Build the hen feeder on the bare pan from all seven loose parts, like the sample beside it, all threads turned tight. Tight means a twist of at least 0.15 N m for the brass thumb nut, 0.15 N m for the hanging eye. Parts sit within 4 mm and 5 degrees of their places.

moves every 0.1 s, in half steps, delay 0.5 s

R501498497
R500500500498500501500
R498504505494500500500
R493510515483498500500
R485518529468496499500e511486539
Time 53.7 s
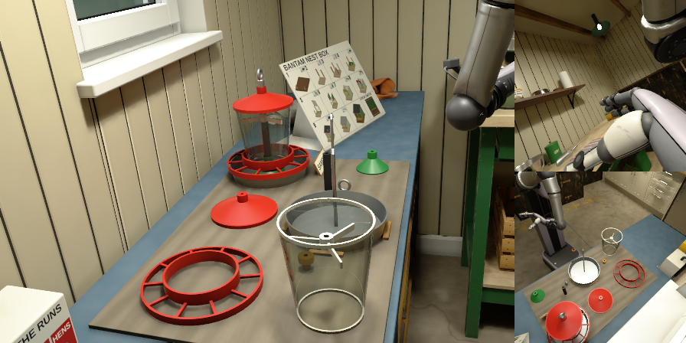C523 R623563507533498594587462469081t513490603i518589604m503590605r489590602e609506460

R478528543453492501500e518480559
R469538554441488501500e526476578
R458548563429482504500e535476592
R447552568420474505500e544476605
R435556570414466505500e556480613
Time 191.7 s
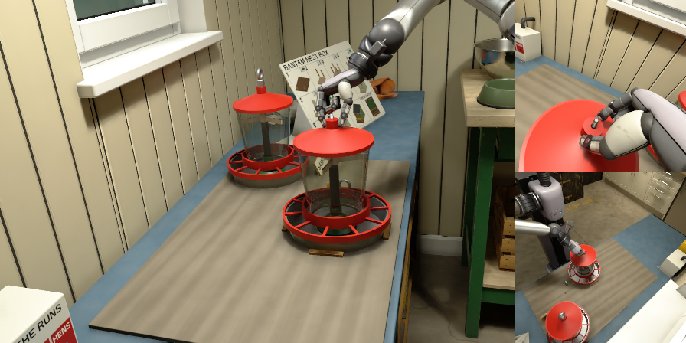C523 R530582494484586452407502535011t513522605i513552605m506538552r492536547e612521556

Rt500498500i500502500
Rt500497500i500502500
Rt500496500i500503500
Rt500492500i500510500m500499503r500499503
Rt500486500i500517500m500499505r500499504
Rt500489500m499500506r500500506
Rm499500505r500499505
Rm499500505r500499504
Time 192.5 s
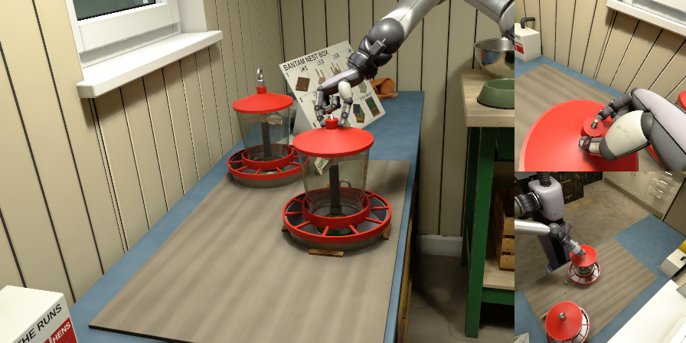C523 R530582494484586452407502536015t513519605i513555606m506538552r492536547e612520556

Rr500499503
hold
Rm500500501
R502496499e505508504
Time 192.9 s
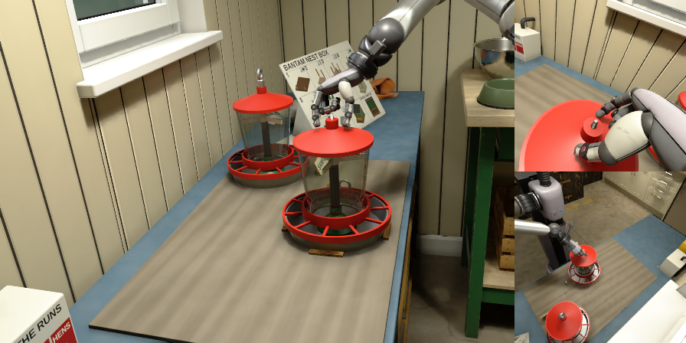C523 R530582494484586452407502535033t513508605i513569606m506537557r492535550e612520556

R503486505
R505474513t500501500
R503460530500502500500
R498450549500506500500
R481464575500512500500
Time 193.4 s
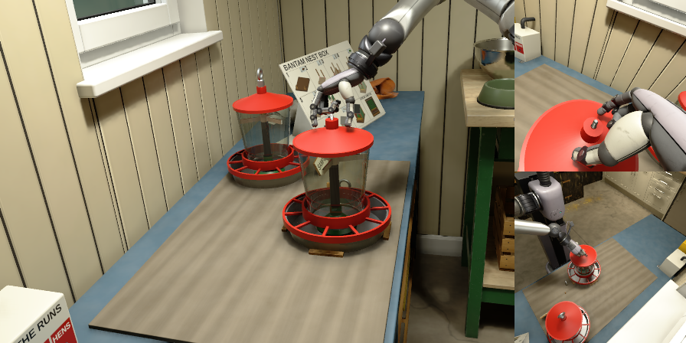C523 R530582494484586452407502535037t513505605i513572606m505537562r492534555e612520556

R459492597502520499500
R450528614502528499500
R454556621503532501500
R480584610503534501500
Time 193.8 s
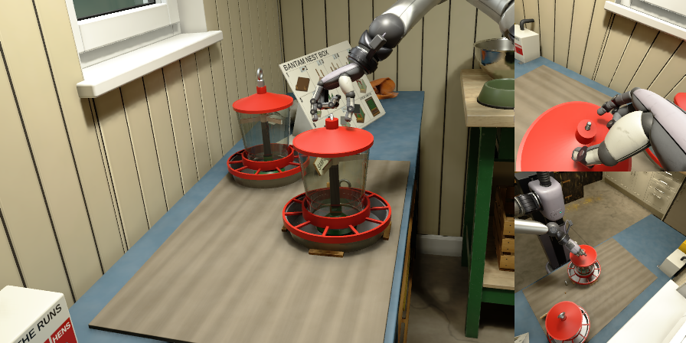C523 R530578496484586452407502536036t513506605i513572606m505537562r492534555e615521557

R511606593503534501500
R540620570503534501500
R556628551503534501500
R568624535503534501500
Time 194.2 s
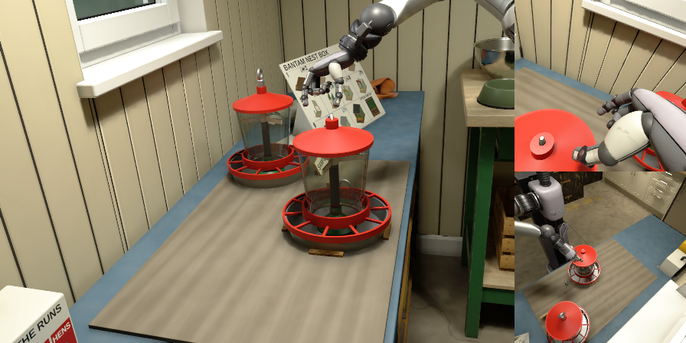C523 R525575510480586454410503544036t513506605i513572606m505537562r492534555e619521558

R576620524503532501500
R581610516503530501500
R580602512503528501500
R571584508502524499500
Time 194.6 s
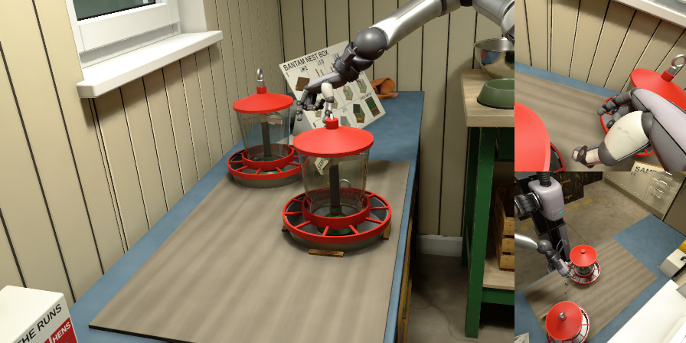C523 R524591528471587460420502560036t513506605i513572606m505537562r492534555e621529561

R556566505502520499500
R536542503
R519522501
hold
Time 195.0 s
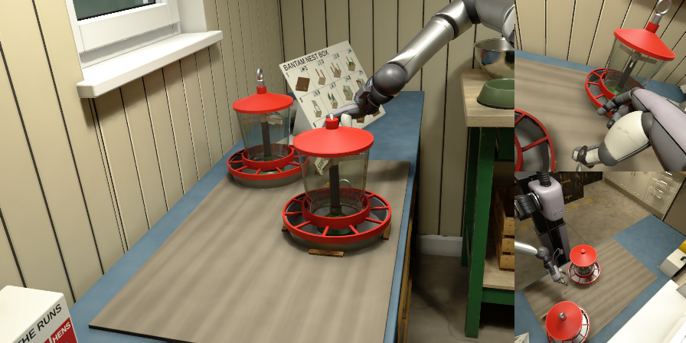C523 R536612533465587467433501574036t513506605i513572606m505537562r492534555e627540563

R502500499500502500500
hold
hold
hold
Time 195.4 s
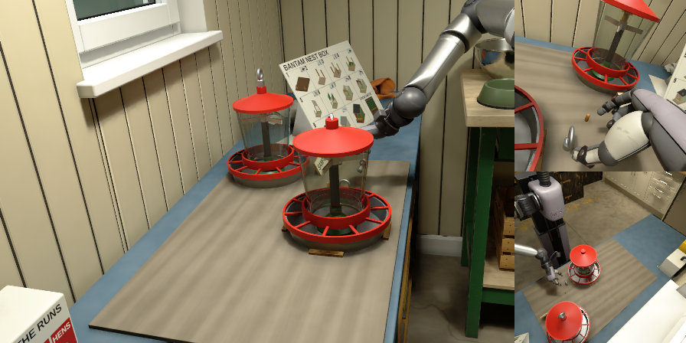C523 R546624535461588472442500582036t513506605i513572606m505537562r492534555e630545563

R494510494t500504500i500496500
R490522490
R486532487t500504500i500496500
R486534487t500504500i500496500e463514496
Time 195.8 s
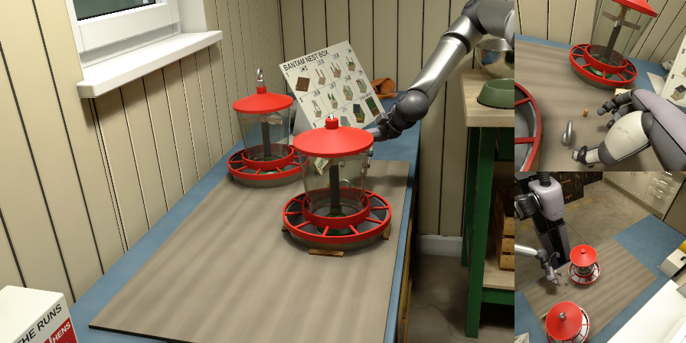C523 R547625535461588473443500582036t513506605i513572606m505537562r492534555e630546563

R486534487t500504500i500495500e465518495
R486534487t500504500i500495500
R486534487t500504500i500495500
R485534486t500504500i500495500
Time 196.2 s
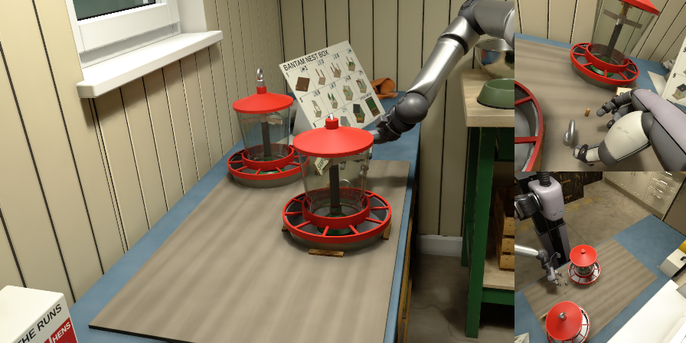C523 R547627534461588473443500582031t513509605i513569606m505537562r492534555e628546563

R485534486t500504500i500494500
R486532487t500504500i500494500
R491522492t500505500i500494500
Rt500505500i500494500
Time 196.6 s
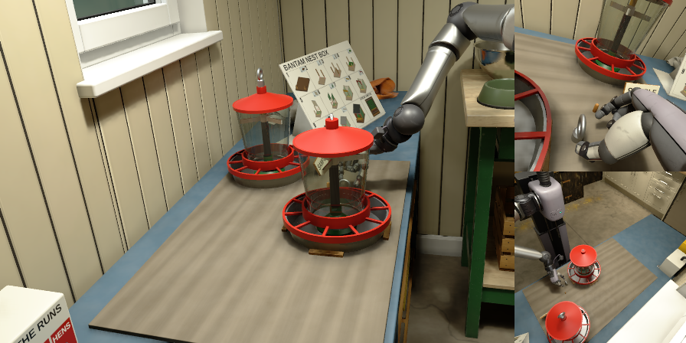C523 R544633532461588473443500582025t513513605i513564606m505537562r492534555e621548563

R500504496t499505500i500494500
R501500497t499505500i500494500
Rt499505500i500494500
Rt500505500i501493500
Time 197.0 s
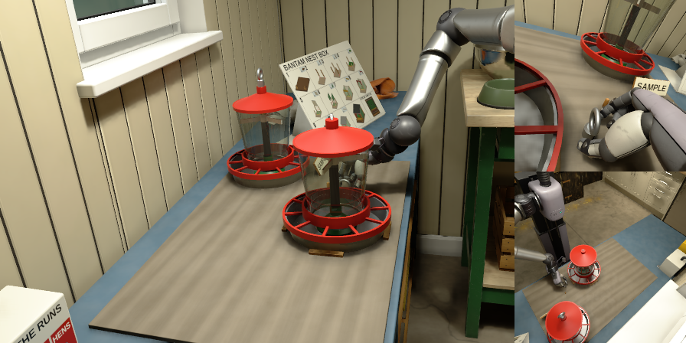C523 R542638531461588473443500582017t513517605i513558606m505537562r492534555e615551561

Rt500502499i500497499
R501486497t501510497i502490496m500500499r500500499
R501464497t502518494i503483492m500500497r500500497
R500432496500494500500t503523491i504479490
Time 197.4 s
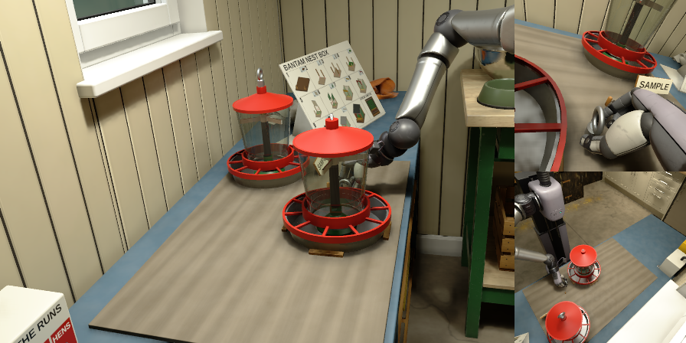C523 R542639530461588473443500582009t512523605i513551606m505537562r492534555e613552561

R497402490500488500500t502522492
R496376484500482500500m500500497r500500498
R495362480500476500500r500500498e574452509
R493354476500472500500t503521492r500500498e576462505
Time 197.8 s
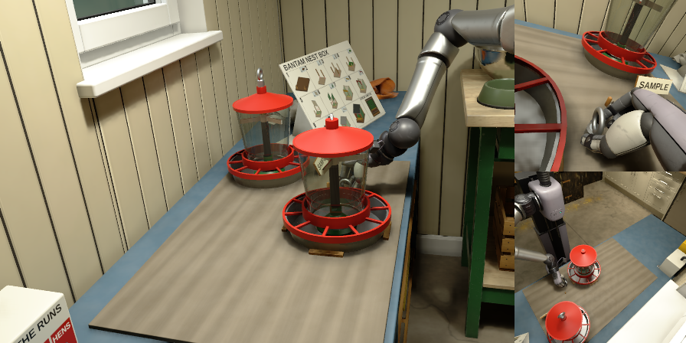C523 R542639530461588473443500582006t512524605i513549606m505537562r492534555e613552561

R492352474500470500500m500500497r500500498
R491350473501470502500
R493350472503470501500r500501498
R490354462503470501500m500500498
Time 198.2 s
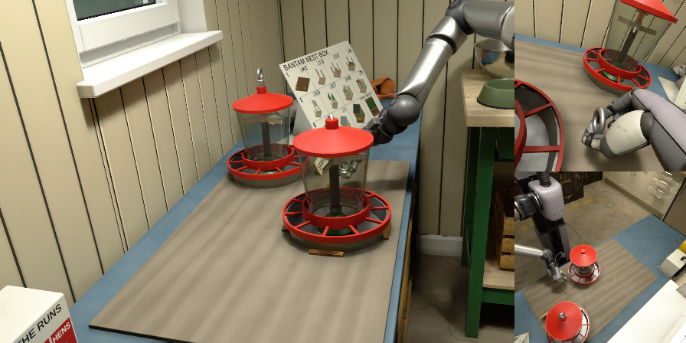C523 R541623529463588471438500579005t512525604i513548605m505537558r492534552e620545562

R486362451500468500500
R478376429499468498500
R471392408499468498500m500501499r500501499e446430482
R466422391500470500500
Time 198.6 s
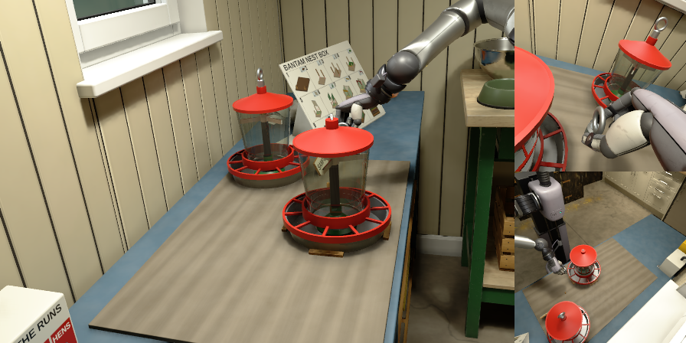C523 R540599525468588465426500568005t512525604i513548605m505537555r492534549e632539563

R463458383500470500500
R468490392498474501500
R474508414498480501500
R484512443498486501500
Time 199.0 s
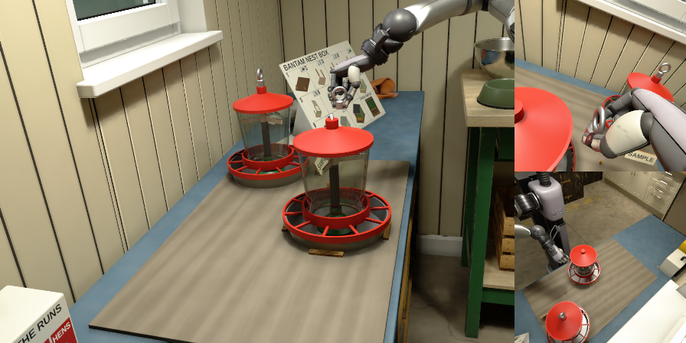C523 R537577517474588459416500554005t512525604i513548605m505537554r492535548e633532562

R492508470
hold
R500500496
hold
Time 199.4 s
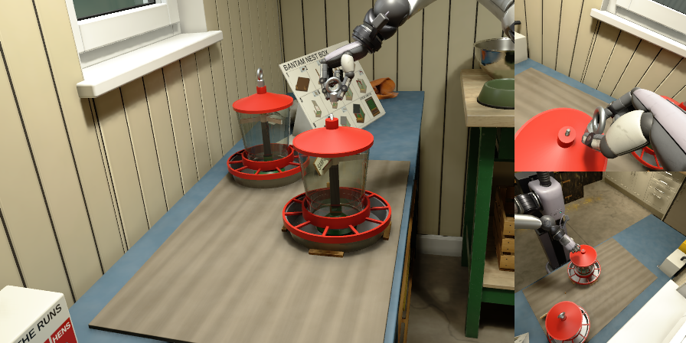C523 R532570499481588456408500540006t512525604i513548605m505538553r492536547e621520558

hold
R500506496503500501500
R499510494504500500500
R499514494
R498514497
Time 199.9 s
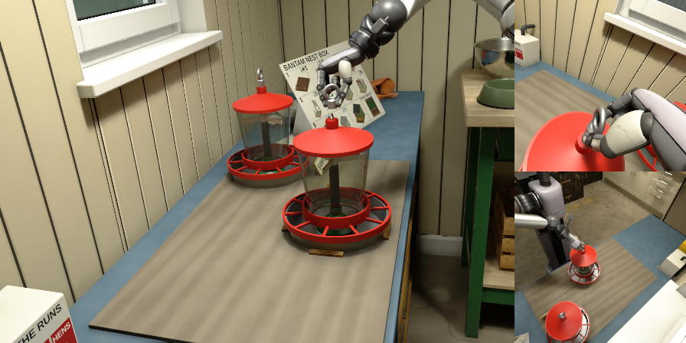C523 R530571494483587455406500535006t512525604i513548605m505538553r492536547e615518555

R499514498503502501500
R499514498
R501514497
R501512497500500500500
R501508497
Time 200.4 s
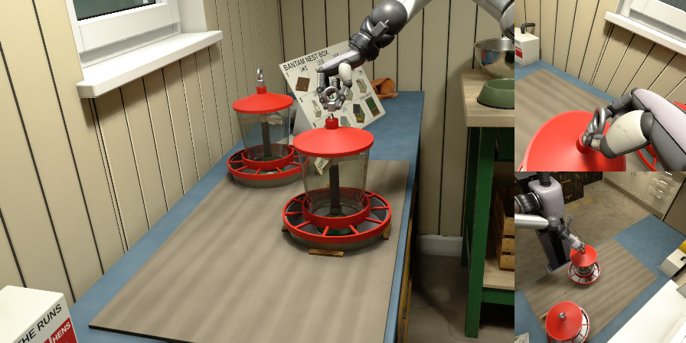C523 R530573493483588456406499535006t512525604i513548605m505538553r492536547e614518555

R501502497500502500500
R502502496500522500500
R502502496500546500500
R504502495500576500500
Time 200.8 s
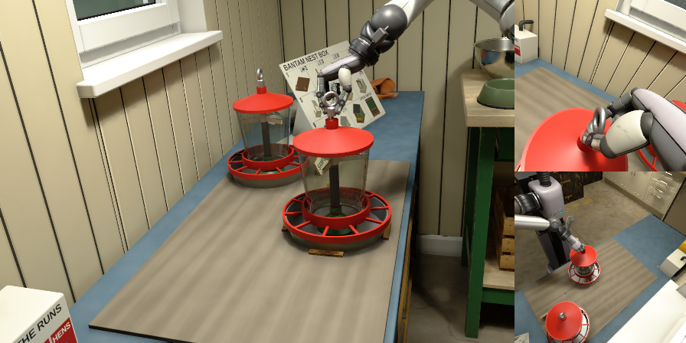C523 R530575493482589457407499536006t512525604i513548605m505538553r492536547e612518555

R504500495498596501500
R504500495498608501500e404456424
R504502495498610501500
R504502495500600500500
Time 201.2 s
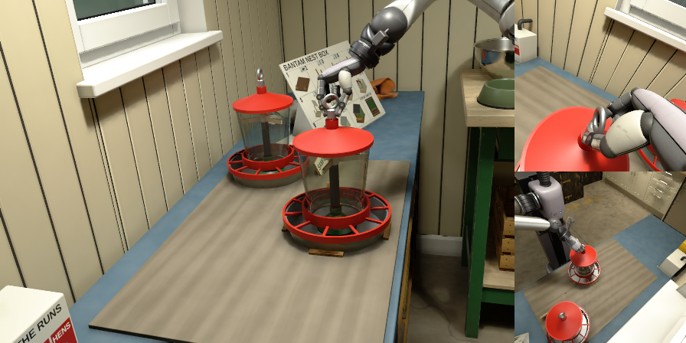C523 R530576494481589457408499538005t512525604i513549605m505538553r492536547e612519555

R504502495500586500500t504521493
R502502496500558500500
hold
hold
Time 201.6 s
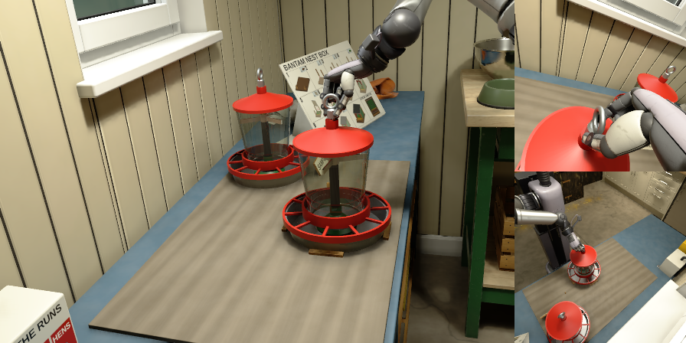C523 R530576494464589470435499576005t512525604i514549605m505538553r492536547e602513547

hold
hold
Rt503520493i503483493
Rt503516496i502489496m500499502
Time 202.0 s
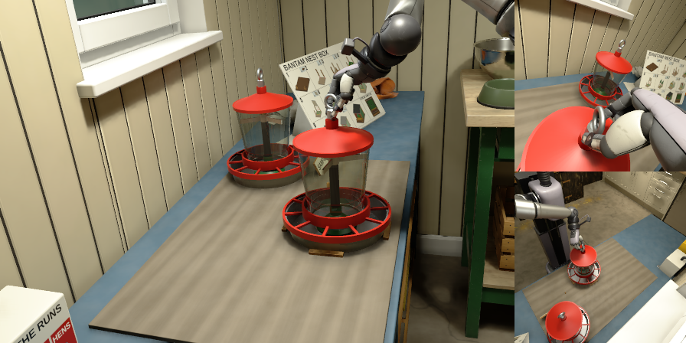C523 R530576494454588491479499598006t513525604i514548605m505538553r492536547e589509535

Rt501500501i500507502m500498519r500496510
Rt500479502i500524502m499512542r499501536
Rt499469500i500537499m498539548r497534554
Rt499470499i503531498m498554535r497552546
Rt500480497i503519497m499545514r499550522
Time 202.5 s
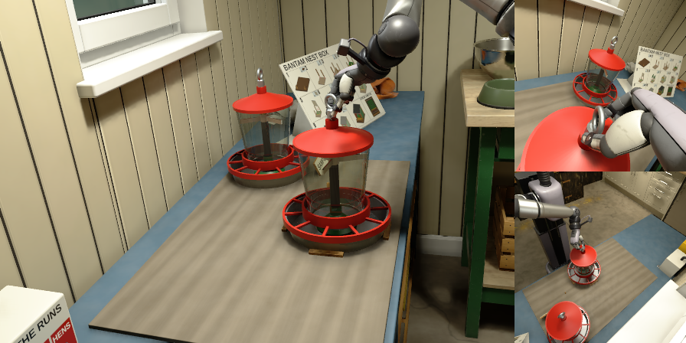C523 R531576494454588493484499599006t513525604i515549605m505538553r492536547e588509533

Rt500490497i503508497
Rr500513498
R501498497r500508499
hold
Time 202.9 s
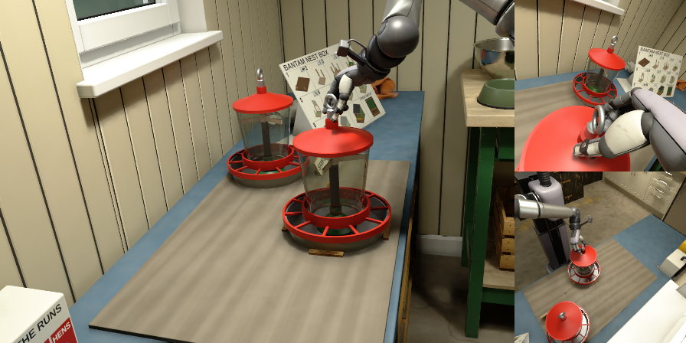C523 R530576494454589493484499599049t513504607i514576607m504555599r490545593e587509533

Rt500501501i500501500m500499500r500501500
R499498498503492498500t500514501i500493500m500491500r500490500
R499496498505482493500t500517501i500490500m500488500r500489500
R499494498507472489500i500490500m500488500r500489500e516504521
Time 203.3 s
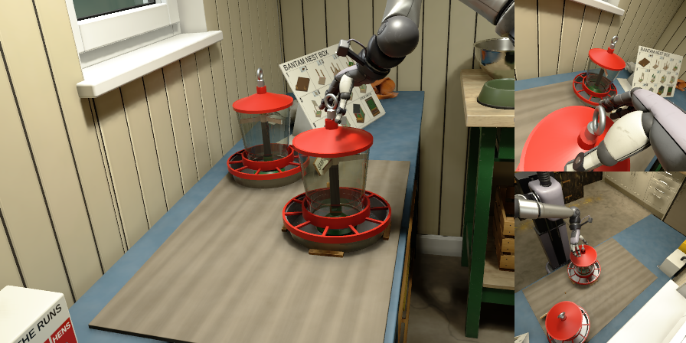C523 R530576494454588493484499599081t513491603i518586605m503590605r490586603e587509533

R499492498506466487500t500510500i500491499m500488500r500489500
R499492498508462486500t500502500i500499500m500492500r500493500
R499492498507462484500t500516499i500493500m500496500r500494500
R499492498507462484500t500502500i500496500m500497500
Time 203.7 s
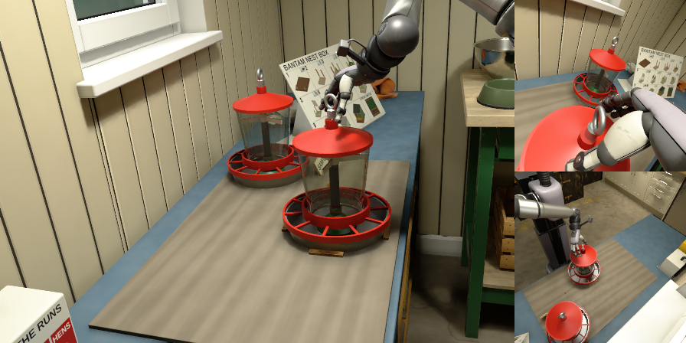C523 R530576494455589493482499598075t513496604i517582606m503585605r490584603e588509533

R499492498507462484500t500511499i500493500m500497500r500497500
R499492498508462486500t502523494i500485498m501490498
R499492498508462486500t500496500i500499500m500498500
R499492498508462486500i500503500
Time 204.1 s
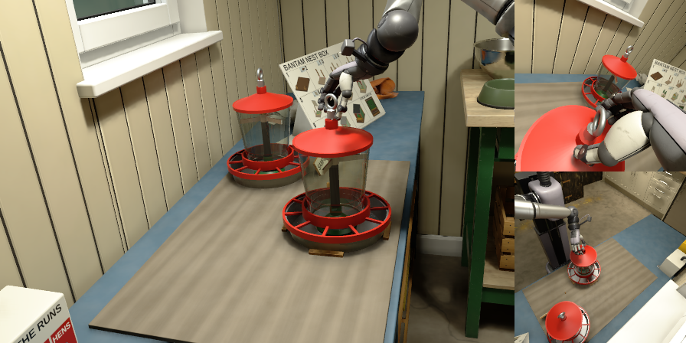C523 R530575494463592489464497593052t513508604i517573605m503572605r490572603e590509536

R497490499507462484500t499484502m500503501
R497492499507462484500t499492501
R496492498507462484500
R498492497508462486500t500501500
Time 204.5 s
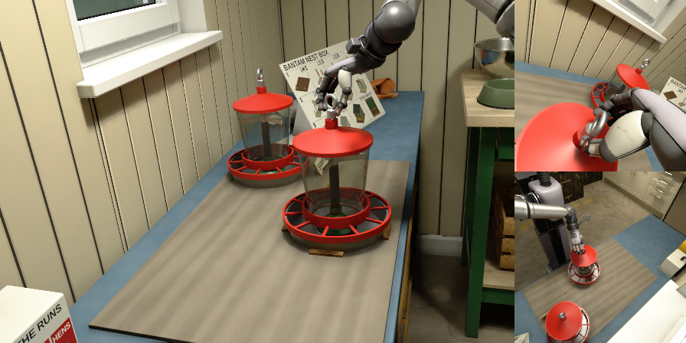C523 R530574494474596485444498583027t513524603i517562605m503566604r490569603e594509540

R498492497508462486500t500501500
R498492497508462486500
R498492497507462484500
R498494497507462484500
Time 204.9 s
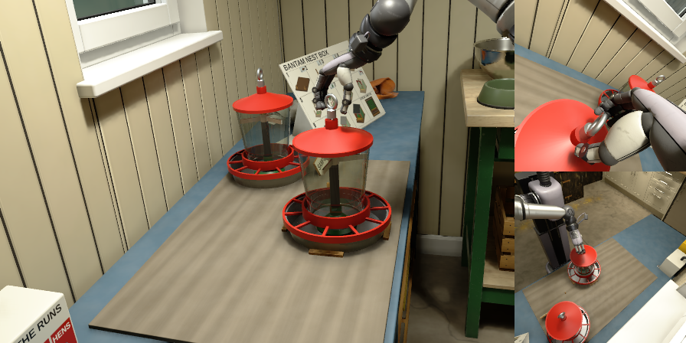C523 R530573494486598485428500569046t512510605i517568605m503568605r490569603e597510542

R498494497507462484500
R498494497508462486500
R499492494508462486500
R499492494508464486500
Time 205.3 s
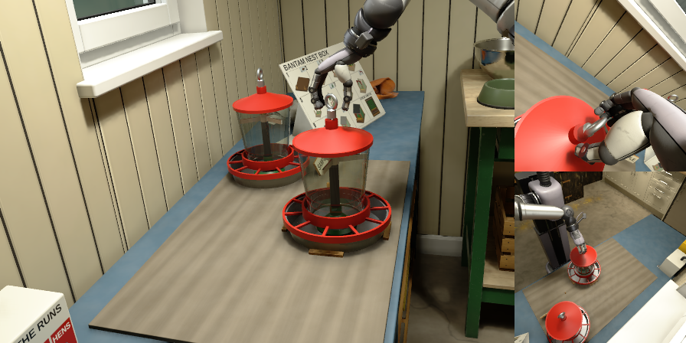C523 R530572494497599487415504552045t512510605i517568605m504568605r490569603e599510544

R500494496507464484500
R498496497505472488500
hold
hold
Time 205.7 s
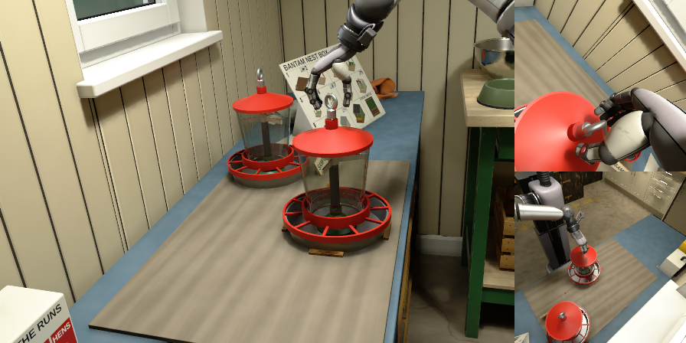C523 R530571493508599491406510533045t512510605i517568605m504568605r490569603e600511545

hold
hold
hold
hold
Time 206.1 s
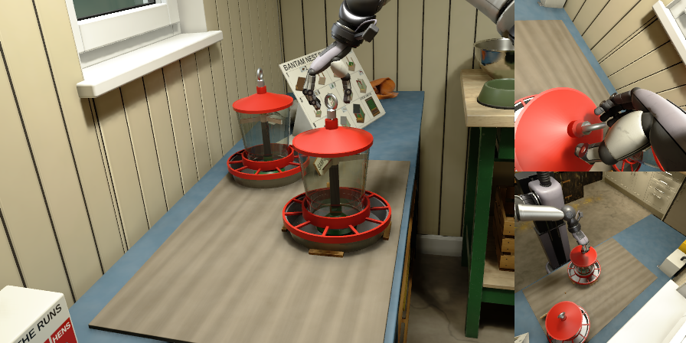C523 R530571493517599497403517515045t512510605i517568605m504568605r490569603e599511545

R492504498
R482508496
R475508489
R472504479
R471502477
R469500481
R467500494e477508488
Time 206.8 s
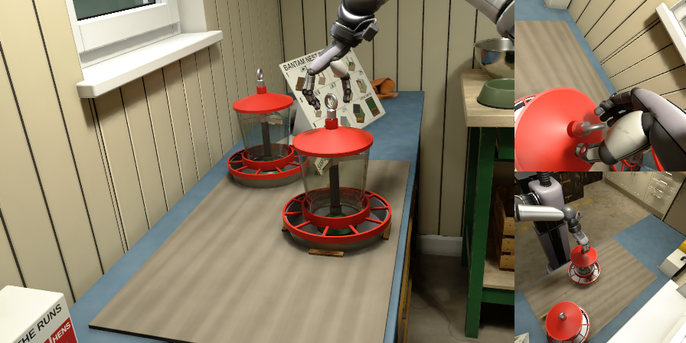C523 R530571493517598497402517514045t512510605i517568605m504568605r490569603e599512545

R468500504t502503500e480512493
R473500518
R480498525t502505500
R492500530
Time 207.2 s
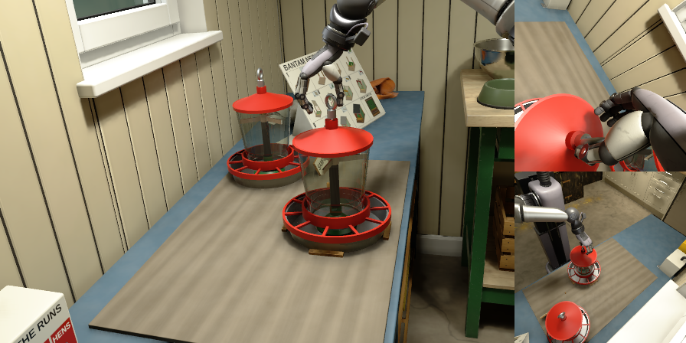C523 R526572491517598497402518514047t511509605i517568605m504568605r490569603e595512542

R504500532t499506499
R519502529t497505499
R529502523t495502499
R536502512t494499500
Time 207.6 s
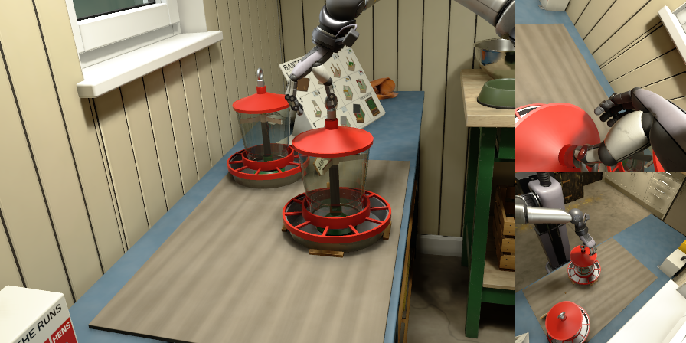C523 R521572491517598497402518513048t513507605i517568605m504568605r490569603e592513541

R539502496t495496500
R533500481t497494500
R524500470t499494500
R511500464t500493501
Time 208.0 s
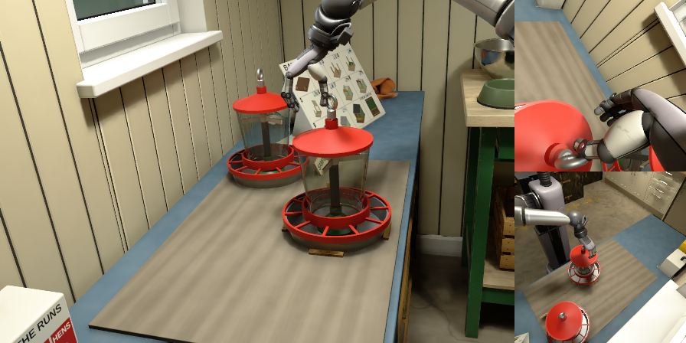C523 R520571496517598497402517514041t517515604i517568605m504568605r490569603e594514543

R500500463t502494501
R487498468t503495501
R476498474t504498501
R469498486t505500500
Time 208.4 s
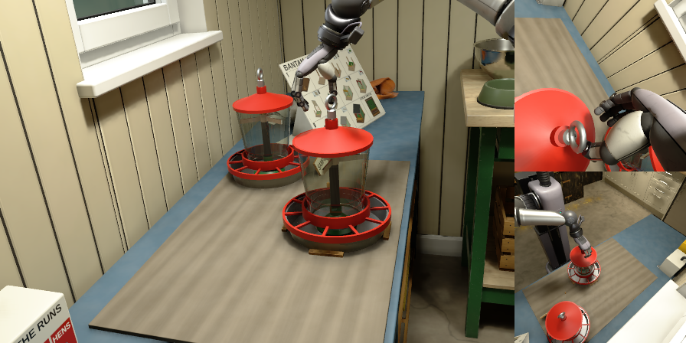C523 R525572497517598497402518514040t510515604i517568605m504568605r490569603e597514545

R467500498t505502500
R469500511t505504500
R475500521t503505500
R488500528t502507500
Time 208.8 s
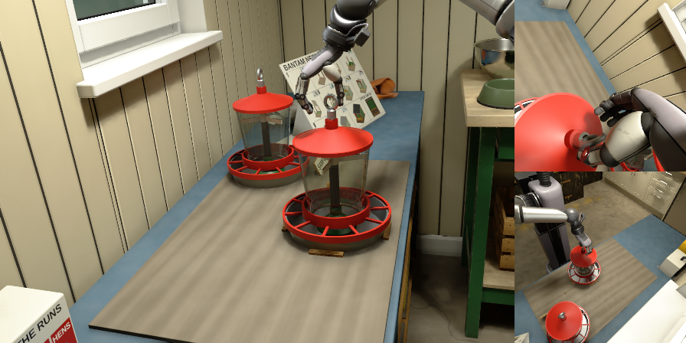C523 R526572492517598497402517513047t509508604i517568605m504568605r490569603e595513543

R500500532t500508500
R512500530t498507500
R522502527t495506500
R530504517t493502500
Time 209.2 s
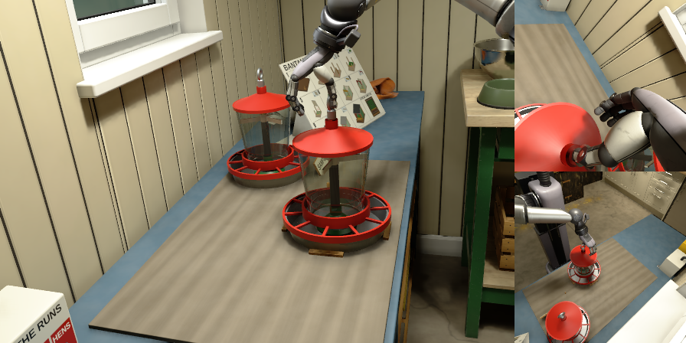C523 R521572491517598497402517513051t513505604i517568605m504568605r490569603e592513541

R538504506t492499500
R538502490t494495500
R533500477t496493500
R518498467t499493500
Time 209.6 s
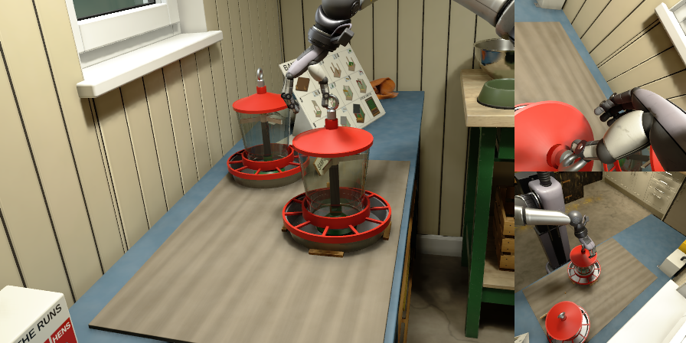C523 R520572495517599497402517514043t519512604i517568605m504568605r490569603e593514542

R506500462t501493500
R492498465t503494500
R483498470t504496500
R473498481t505498500
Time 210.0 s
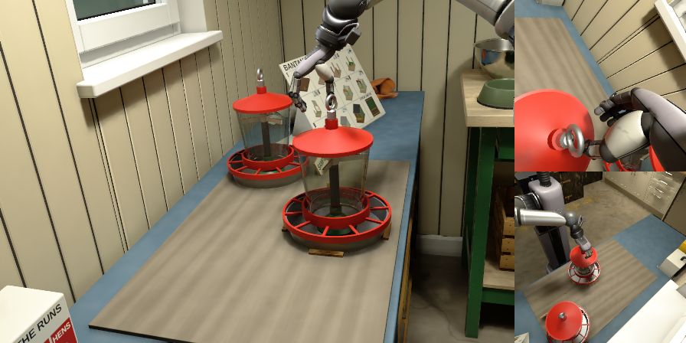C523 R525572497517598497403518514039t511517604i517568605m504568605r490569603e597514545

R467500491t505500501
R468500504t505502501
R472500516t505504501
R482500524t503507500
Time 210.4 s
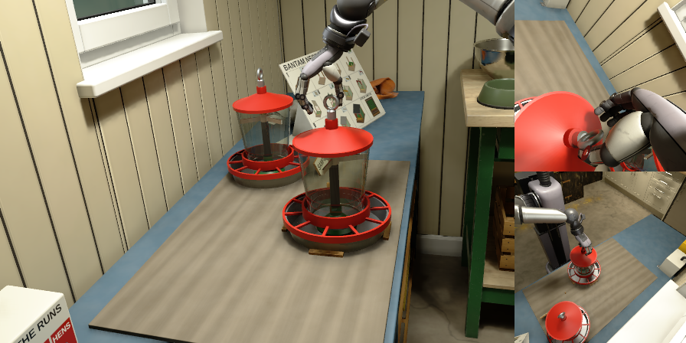C523 R526572492517598497402517514046t508510604i517568605m504568605r490569603e596513543

R492500530t501508500
R504500532t499508500
R515500531t497507500
R526502522t494505500
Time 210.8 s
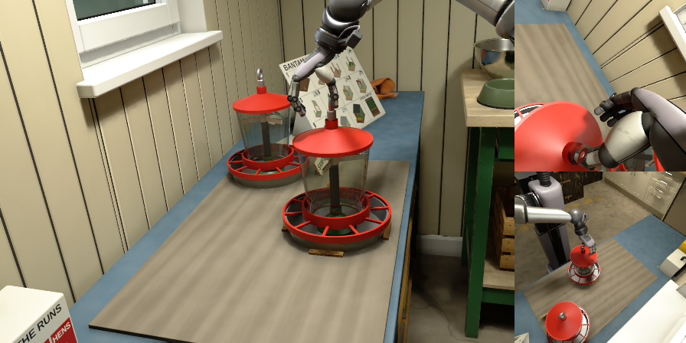C523 R522572491517598497402517513051t512504604i517568605m504568605r490569603e592513541

R535504513t492501500
R540504498t492497500
R537500484t495495500
R525500472t498494500
